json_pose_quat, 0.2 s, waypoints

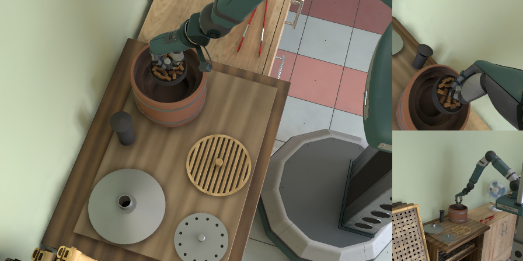R 618 62 196, 2 -2 -100, 99 11 2, 6, tips 16 34 124, 22 55 125, 4 55 126. Camera 370 659 1331, 10 -36 -93, -96 -28 0
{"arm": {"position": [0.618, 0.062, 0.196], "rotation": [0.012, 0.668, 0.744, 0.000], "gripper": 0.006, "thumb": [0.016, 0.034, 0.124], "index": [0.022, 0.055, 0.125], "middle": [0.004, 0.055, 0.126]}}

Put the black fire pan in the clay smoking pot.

{"arm": {"position": [0.618, 0.062, 0.156], "rotation": [0.036, 0.649, 0.760, 0.001], "gripper": 0.000, "thumb": [0.015, 0.040, 0.122], "index": [0.021, 0.053, 0.124], "middle": [0.004, 0.051, 0.124]}}
